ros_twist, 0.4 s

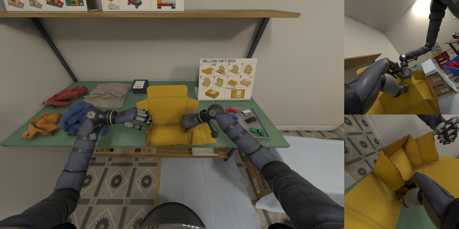R 554 -84 20, 37 7 -93, -13 99 2, 0, tips 16 40 123, 22 53 126, 4 50 125, -12 48 121, -27 48 109. L 464 120 154, 4 -72 -69, -4 69 -72, 30, tips 15 -24 125, 21 -69 125, 4 -69 125, -13 -70 121, -28 -72 110. Base. Head 0 46. Camera 127 0 576, 70 0 -71, 0 -100 0

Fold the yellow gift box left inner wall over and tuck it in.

right_twist: {linear: {x: 0.000, y: 0.000, z: 0.000}, angular: {x: 0.00, y: 0.00, z: 0.00}}
right_gripper: {position: 0.000}
right_thumb: {thumb_x: 0.000, thumb_y: 0.000, thumb_z: 0.000}
right_index: {index_x: 0.000, index_y: 0.000, index_z: 0.000}
right_middle: {middle_x: 0.000, middle_y: 0.000, middle_z: 0.000}
right_ring: {ring_x: 0.000, ring_y: 0.000, ring_z: 0.000}
right_little: {little_x: 0.000, little_y: 0.000, little_z: 0.000}
left_twist: {linear: {x: 0.002, y: -0.040, z: -0.077}, angular: {x: 0.21, y: 0.02, z: -0.01}}
left_gripper: {position: 0.029}
left_thumb: {thumb_x: 0.000, thumb_y: 0.000, thumb_z: 0.000}
left_index: {index_x: 0.000, index_y: 0.000, index_z: 0.000}
left_middle: {middle_x: 0.000, middle_y: 0.000, middle_z: 0.000}
left_ring: {ring_x: 0.000, ring_y: 0.000, ring_z: 0.000}
left_little: {little_x: 0.000, little_y: 0.000, little_z: 0.000}
cmd_vel: {linear: {x: 0.000, y: 0.000}, angular: {z: 0.000}}
head: {pan: 0.00, tilt: 0.00}
